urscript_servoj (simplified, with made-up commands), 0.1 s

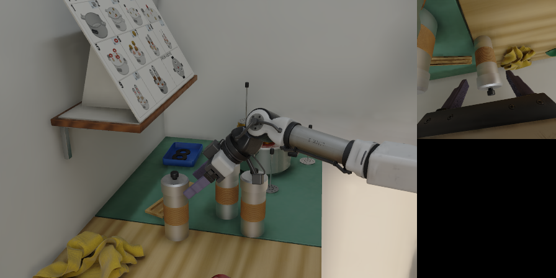R joints -84 82 91 107 126 54 138, 815 263 148, 71 11 -70, -16 99 -1, 84. Torso joints 670. Base. Camera 466 1092 633, 33 -86 -38, -94 -35 -1
servoj([-1.4631, 1.4301, 1.5832, 1.8734, 2.1926, 0.9467, 2.4156])
rq_move(61)
set_torso([0.670])
set_base([0.000, 0.000, 0.0000])

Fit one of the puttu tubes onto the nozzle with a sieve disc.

servoj([-1.4549, 1.4264, 1.5877, 1.8608, 2.1961, 0.9423, 2.4174])
set_base([0.000, 0.000, 0.0001])
